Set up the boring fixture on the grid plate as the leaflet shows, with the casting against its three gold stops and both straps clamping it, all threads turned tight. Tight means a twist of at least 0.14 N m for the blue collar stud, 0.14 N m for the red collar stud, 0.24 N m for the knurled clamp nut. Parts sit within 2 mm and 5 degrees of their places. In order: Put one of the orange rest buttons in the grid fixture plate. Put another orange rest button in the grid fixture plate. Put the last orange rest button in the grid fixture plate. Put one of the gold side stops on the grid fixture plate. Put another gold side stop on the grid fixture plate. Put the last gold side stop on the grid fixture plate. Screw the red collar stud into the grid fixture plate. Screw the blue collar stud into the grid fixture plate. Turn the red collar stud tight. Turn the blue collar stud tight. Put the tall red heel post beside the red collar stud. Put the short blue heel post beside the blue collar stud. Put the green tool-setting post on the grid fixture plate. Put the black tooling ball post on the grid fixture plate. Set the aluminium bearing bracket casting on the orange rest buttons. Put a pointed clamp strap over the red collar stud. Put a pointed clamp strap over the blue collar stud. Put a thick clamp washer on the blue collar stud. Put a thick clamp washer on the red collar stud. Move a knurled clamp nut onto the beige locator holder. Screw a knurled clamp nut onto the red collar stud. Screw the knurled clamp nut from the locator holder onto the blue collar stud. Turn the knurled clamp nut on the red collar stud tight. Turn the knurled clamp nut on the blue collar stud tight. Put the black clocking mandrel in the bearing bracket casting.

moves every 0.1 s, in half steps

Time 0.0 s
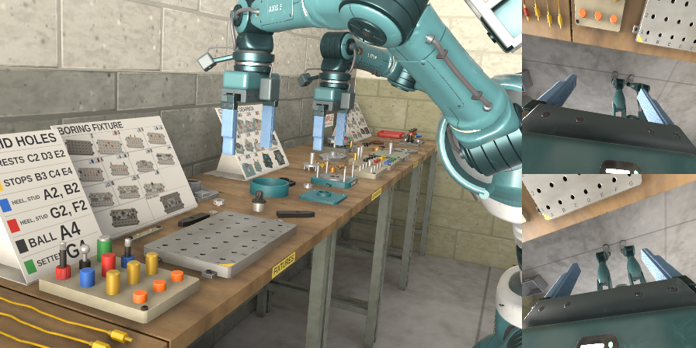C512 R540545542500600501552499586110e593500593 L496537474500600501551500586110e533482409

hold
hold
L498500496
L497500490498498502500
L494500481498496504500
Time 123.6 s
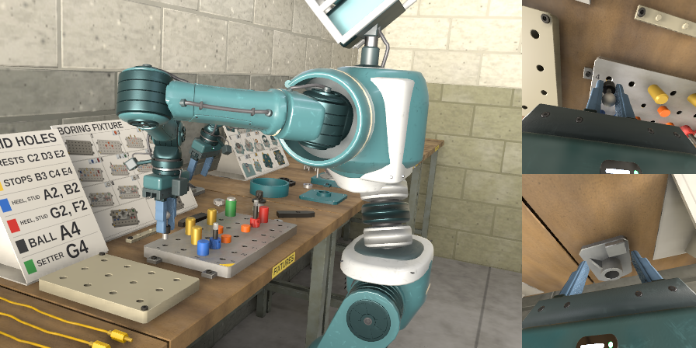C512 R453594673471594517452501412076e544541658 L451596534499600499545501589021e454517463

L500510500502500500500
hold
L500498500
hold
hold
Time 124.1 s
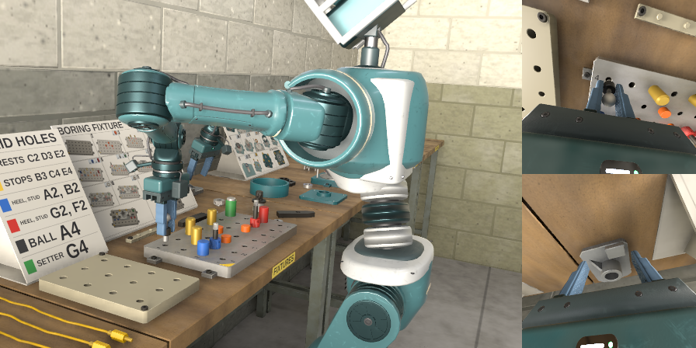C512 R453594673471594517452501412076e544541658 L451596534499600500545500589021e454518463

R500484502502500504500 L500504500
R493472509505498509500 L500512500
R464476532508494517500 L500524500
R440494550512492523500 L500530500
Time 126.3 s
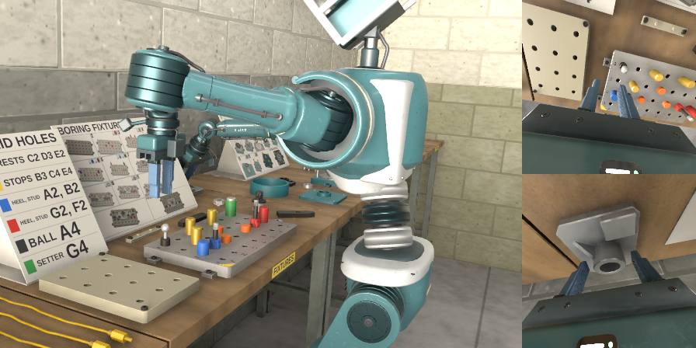C512 R438600684455587521458500409073e535545652 L450571521499600501545500589032e463511447

R545412477500474500500 L483484375498500500518
R555396472498468500500 L484496373
R560390466498464498500 L484500371
R564392453500464498500 L485502380
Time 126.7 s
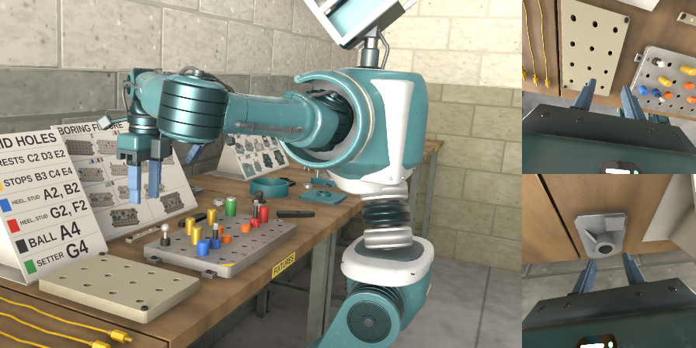C512 R449580678452587511478500402046e549538661 L446568495499600501545500589050e479519427

R569404439500464500500 L486504392
R577428420498462500500 L490510422
R579454404498462500500 L495516457
R576478392498464498500 L496512481
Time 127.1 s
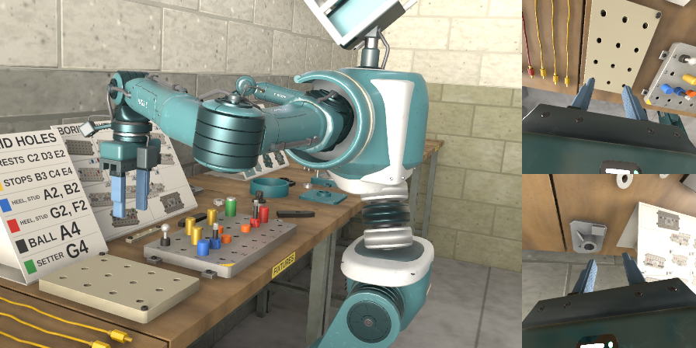C512 R464564662450587499504501400046e565533666 L444570479499600501545500589050e490525419

R569492383498464498500 L499506494
R560500372498462498500
R549502369498462498500
R537502363498464500500e492496499
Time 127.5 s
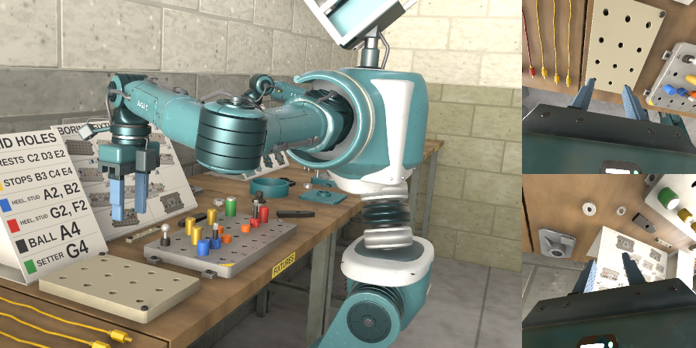C512 R477563637453587486529501404046e572533667 L444571478499600500545500589050e490525419

R525500362498464500500e470500497
R517500361500464500500
R515500361500464498500
R515500363498464498500
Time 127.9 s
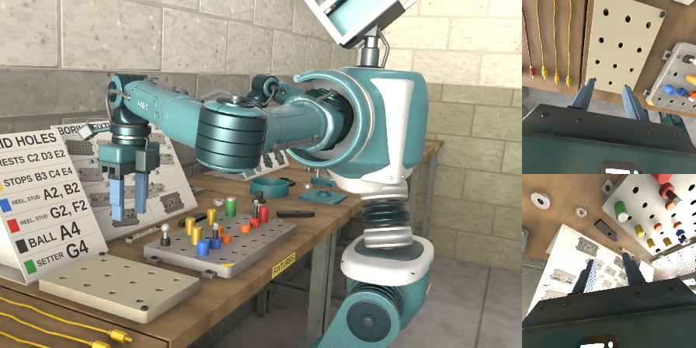C512 R481564608458587475552501415046e562534666 L444571478499600500545500589050e490525419

R515500363498464500500
R515502361500464500500
R515504365500464500500
R514522371498464500500
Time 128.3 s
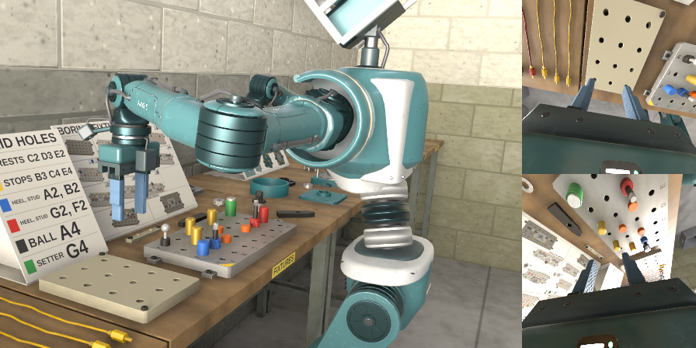C512 R484564580466587465572501431046e543536659 L444571478499600500545500589050e490525419

R515548381498464500500e425528448
R512576413500466500500e454542459
R508592447500470500500e483548474
R505580476498480500500
